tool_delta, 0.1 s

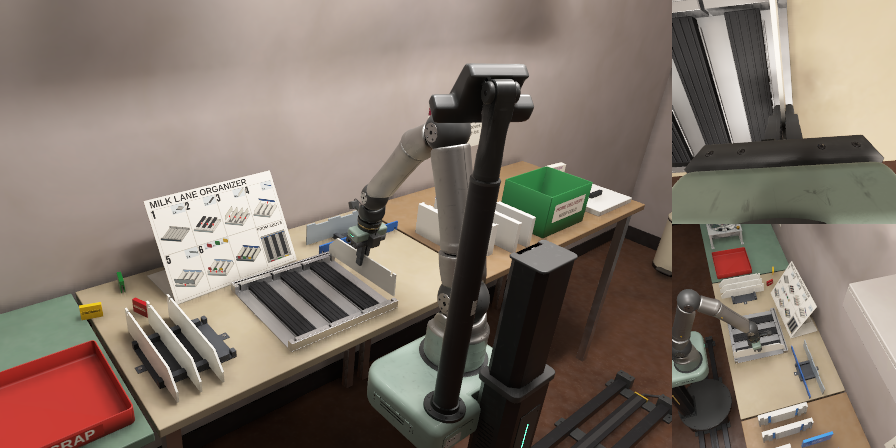R 114 827 1421, -9 99 12, 81 0 59, 5. Base. Camera 917, 2 45 89, 100 -5 0

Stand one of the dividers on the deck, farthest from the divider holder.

R500500502500500500496 B500500500
